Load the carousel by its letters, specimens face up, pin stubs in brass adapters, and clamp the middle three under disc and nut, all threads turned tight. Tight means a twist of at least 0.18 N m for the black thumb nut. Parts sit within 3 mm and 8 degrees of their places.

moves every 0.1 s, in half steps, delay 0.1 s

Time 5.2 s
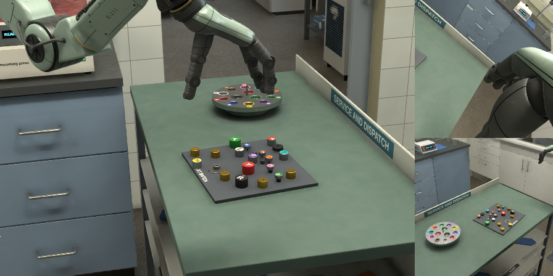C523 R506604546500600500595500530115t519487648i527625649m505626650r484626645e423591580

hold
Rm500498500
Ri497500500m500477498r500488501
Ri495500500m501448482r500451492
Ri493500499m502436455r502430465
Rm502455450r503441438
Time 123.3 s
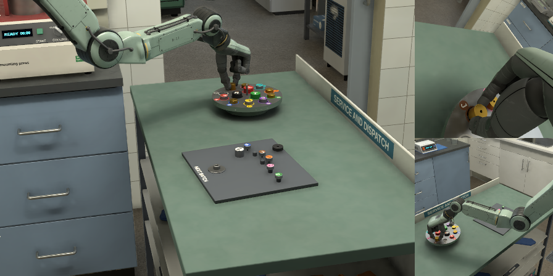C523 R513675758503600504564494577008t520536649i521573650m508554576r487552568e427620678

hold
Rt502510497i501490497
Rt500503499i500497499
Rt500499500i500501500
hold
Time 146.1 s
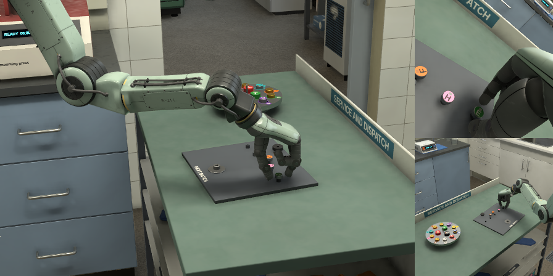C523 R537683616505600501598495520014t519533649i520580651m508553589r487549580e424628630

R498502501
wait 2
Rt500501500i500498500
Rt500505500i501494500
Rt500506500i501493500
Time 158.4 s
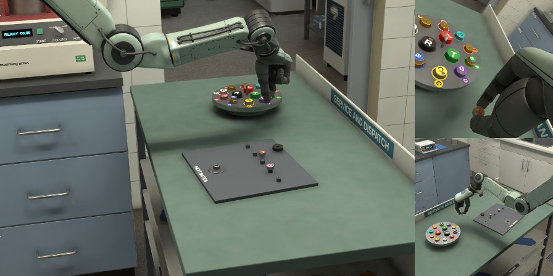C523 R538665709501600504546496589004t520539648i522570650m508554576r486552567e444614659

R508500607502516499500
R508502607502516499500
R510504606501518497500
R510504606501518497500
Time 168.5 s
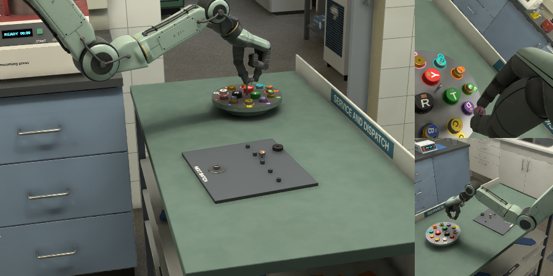C523 R526659730504600502584495554004t520539648i521571650m508554576r487551568e428623670

R493510603502490499500
R492516601502490499500
R493522595502490499500
R496532577502492499500
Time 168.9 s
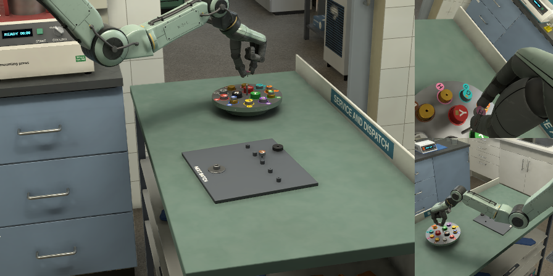C523 R524662753504600503580495560004t520539648i521571650m508554576r487551568e432616681

R497538547
R499532520
R499516506
hold
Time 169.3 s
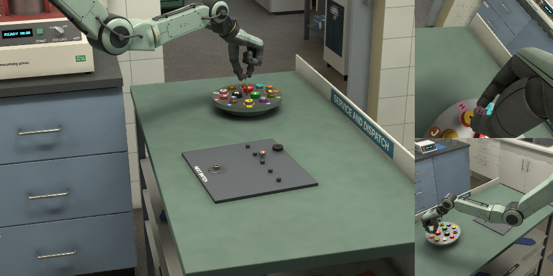C523 R523669762504600503578495562004t520539648i521571650m508554576r487551568e433614685

hold
hold
R502502499
R501506497
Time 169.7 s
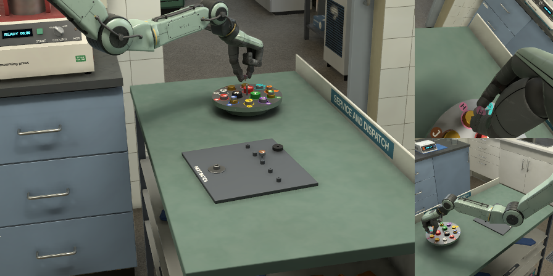C523 R523669762504600503578494562004t520539648i521571650m508554576r487551568e433614684

R501510497
R501512497
R500512500
R500512500
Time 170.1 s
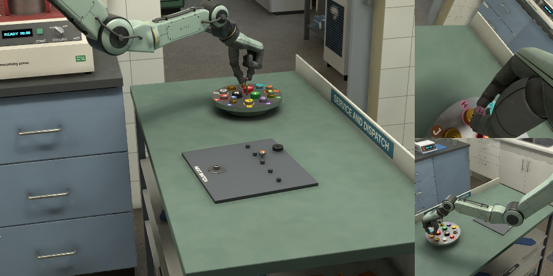C523 R524672762504600503578494562004t520539648i521571650m508554576r487551568e433614684

R500510500
R500508500
hold
hold
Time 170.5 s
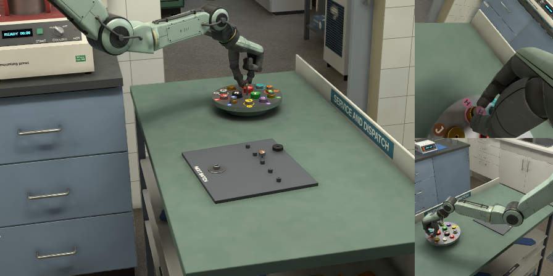C523 R524674762504600503578494562004t520539648i521571650m508554576r487551568e433614684

Rt501511497i501489497r500501500
Rt501504499i501496499
Rt500499500i501500500r500499500
Ri500501500r500499500
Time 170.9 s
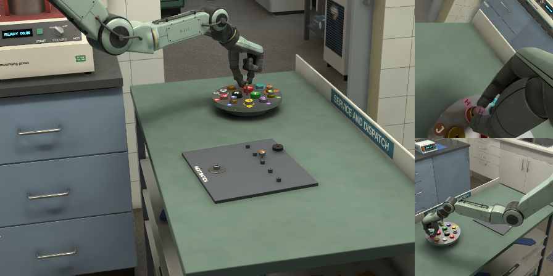C523 R524674762504600503578494562005t520539648i521572650m508554576r487551568e433614684

Rt500499500
Rt500499500i499501500
Rt500498500i500502499
Rt500495500i499505499m500500502r500499502
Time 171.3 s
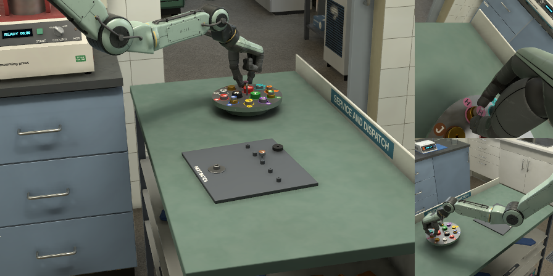C523 R524674762504600503578494562007t520537648i521573651m508554576r487550568e433614684

Rt500495500m500497505r500499506
Rt500498500m500499509r500498509
Rm500500505r500499507
R501482497m500500503r500500505
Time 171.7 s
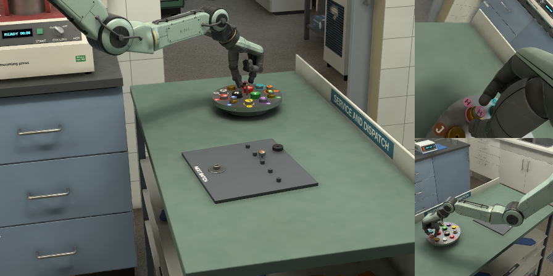C523 R524674762504600503578494562013t520533648i520578650m508552583r487548575e433614684

R500460493m500500503r500500503
R501448466
R504448433m500500503
R506458410501502502500m500500503r500500501
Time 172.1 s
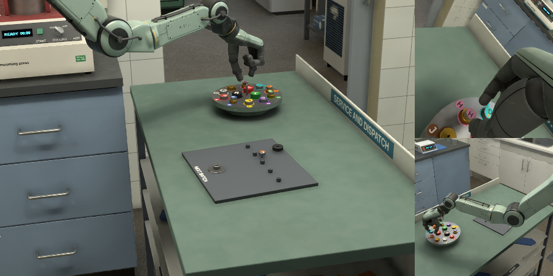C523 R524665757505600504578494562012t520534648i520579650m508552586r487548579e431617680

R505472399501504502500
R505484394498504501500m500501502
R506488396498504501500
R506492396498504501500
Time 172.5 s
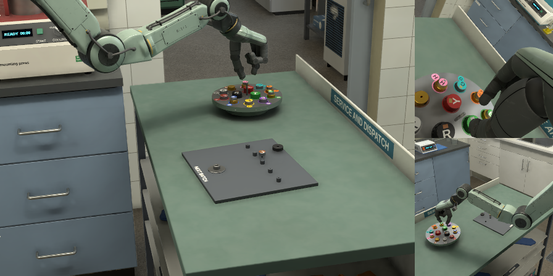C523 R525659735505600504580494560013t520534648i520579650m508552589r487548580e427623668

R506496393498504501500
R506500393498506501500
R506500393
R506500396498504501500
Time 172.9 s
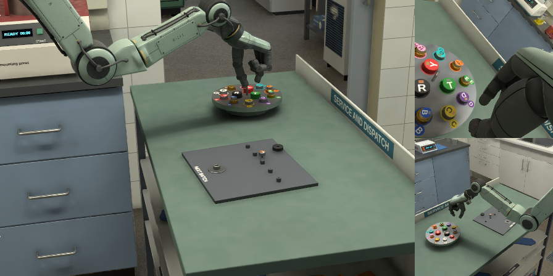C523 R526658712505600504582494557013t520534648i520579650m508553589r487548580e424627658

R506502396498506501500
R505504394
R506506396498504501500
R506510396500506500500
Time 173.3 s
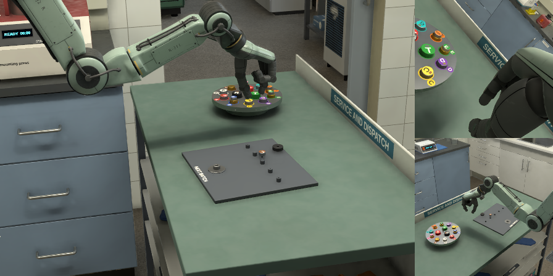C523 R528659688505600503584494554013t520534648i520579650m508553589r487548580e421629650

R504514397
R505522399498504501500
R505530401498506501500
R504546411498506501500
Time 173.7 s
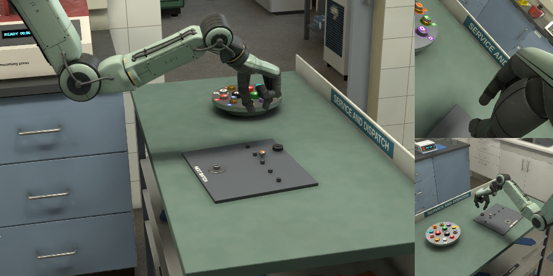C523 R529663665504600503586495551013t520534648i520579650m508553589r487548580e420630643

R504560423498504501500
R503562450
R502554477499502498500
R498534494
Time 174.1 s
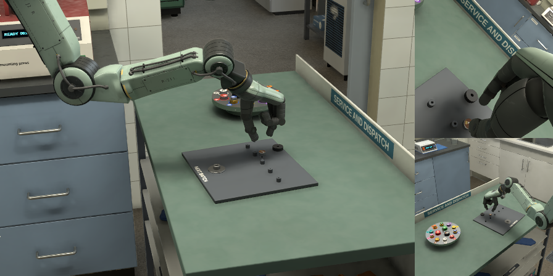C523 R530675651504600503587495549013t520534648i520579650m508553589r487548580e418631639

hold
hold
hold
R503512501
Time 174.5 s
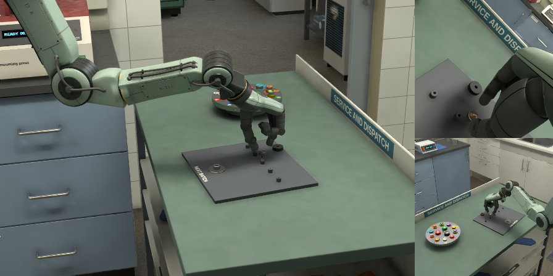C523 R529678650505600503587495549013t520534648i520579650m508553589r487548580e418631639

R503522501
R501522502
R501516502
R500512500
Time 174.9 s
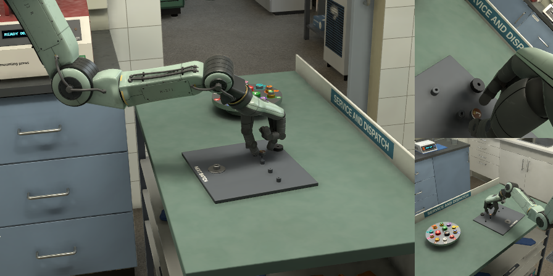C523 R530682651505600503587495549013t520534648i520579650m508553589r487548580e418631639

R500508500
hold
hold
hold
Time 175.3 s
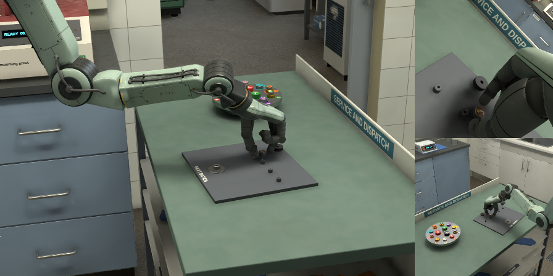C523 R530684651505600503587495549013t520534648i520578650m508553589r487548580e418631639

Rt500503500i500498500
Rt500504500i500497500
Rt500504500
Rt500504500i501497500
Rt500504500i501497500
Ri500497500
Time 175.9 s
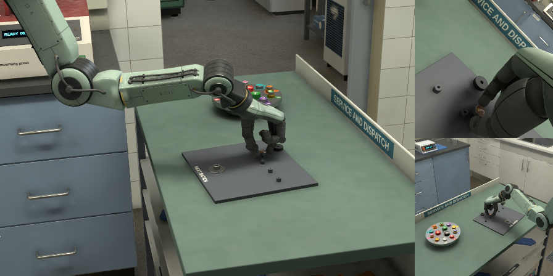C523 R530684651505600503587495549006t520539649i521575650m508553589r487548580e418631639

Rt499499500i499501500
Rt500504499i500497499m500500499r500500499
Rt501509497i502492497m500500496r500500496
Rt501512497i502489497
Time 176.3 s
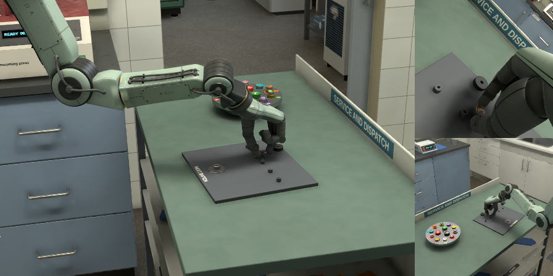C523 R530684651505600503587495549004t520540648i521574650m508553589r487548579e418631639

R498488501t501511497m500500496r500500496
R498466504m500500496r500500497
R496448524i501489497m500500496r500500497
R493440555m500500496r500500497
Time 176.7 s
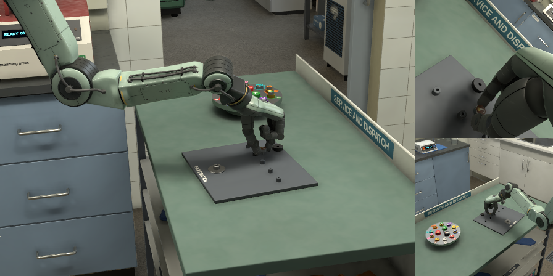C523 R530679652505600503587494549003t520541648i522573650m508553583r487548574e417631640

R488448580m500500496r500501497
R486464595501498502500
R484478604501496502500m500500497r500501497
R484486604500496500500
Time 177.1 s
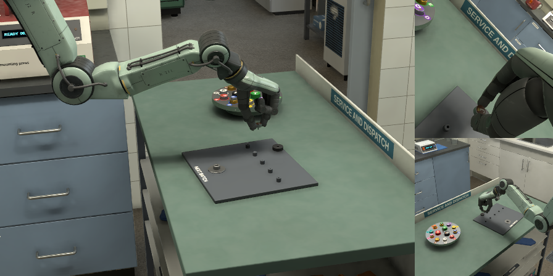C523 R527669670504600503587495549003t519541648i521573650m508553579r487549571e416631646

R483490605500496500500m500501497r500501498
R483494605500496500500
R485496605500496500500r500502499
R485498605503496501500
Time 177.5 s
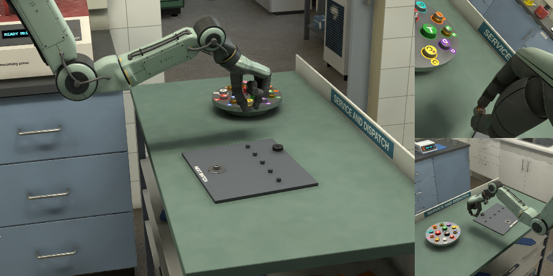C523 R523667693504600502585495552003t519541648i521573650m509554576r487550568e416631653

R484498606503496501500
R483500605
R484500604500496500500
R485500605502496499500
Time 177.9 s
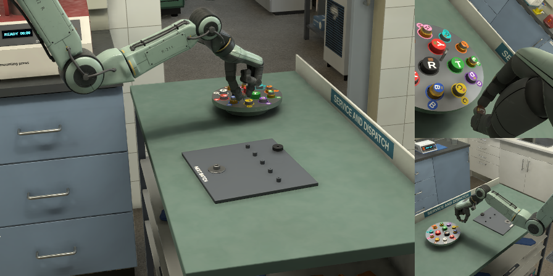C523 R520667714504600502584496554003t519541648i521573650m509554576r487552568e418630659

R484500606502496499500
R483500605
R484502604500496500500
R485504601
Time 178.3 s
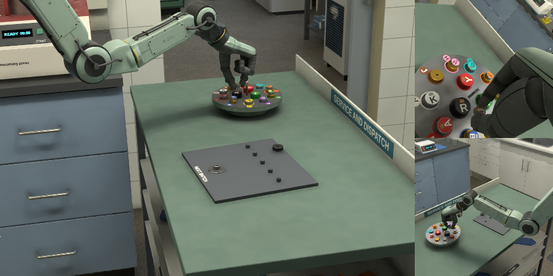C523 R516667740504600502583496556003t519541648i521573650m509554576r487552568e422625672

R486506588502496499500
R490514564
R494512538
hold
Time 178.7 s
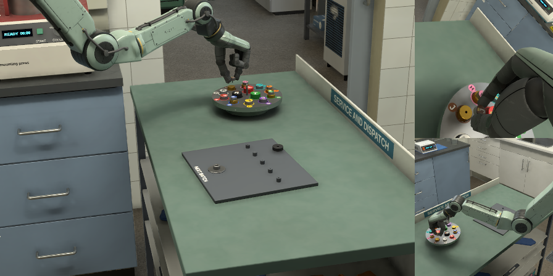C523 R513669758504600502581496558003t519541648i521573650m509554576r487552568e424621680

R500500500
hold
hold
R499502498
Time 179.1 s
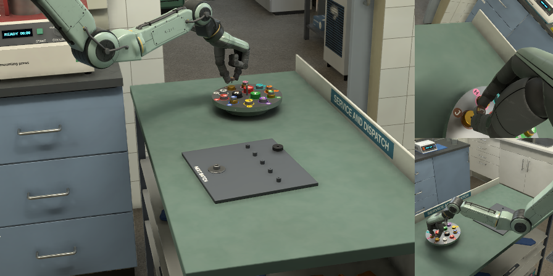C523 R513669759504600503581495558003t519541648i521573650m509554576r487552568e424621680

R499506498
R498510497
R499512498
R500512500
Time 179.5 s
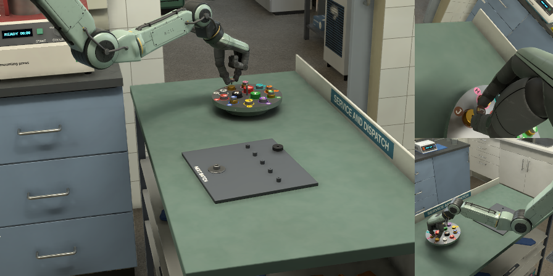C523 R512671758504600503581495558003t519541648i521573650m509554576r487552568e423622679

R500510500
R500512500
R500512500
hold
